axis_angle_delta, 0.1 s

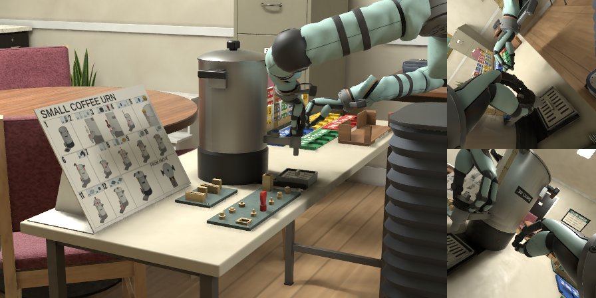R 451 -94 132, 39 38 -84, 86 18 48, 0, tips 12 40 103, 21 40 101, 2 41 102. L 430 43 147, 0 2 -100, -15 99 2, 30, tips 12 -20 104, 20 -62 105, 6 -63 105. Base. Camera -286 1744 548, 47 -85 -24, -88 -48 0

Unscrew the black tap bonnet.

right position: 0.0 0.0 0.0; thumb: -0.1 -0.5 0.1; index: 0.0 0.0 0.0; middle: -0.1 0.1 0.1
left position: -0.1 -0.1 0.1; rotation: -0.01 0.00 1.00 24.5; gripper: 1.5; thumb: 0.2 -1.5 -0.4; index: -0.1 0.8 -0.2; middle: 0.0 0.9 -0.2
base: 0.0 0.0 0.0
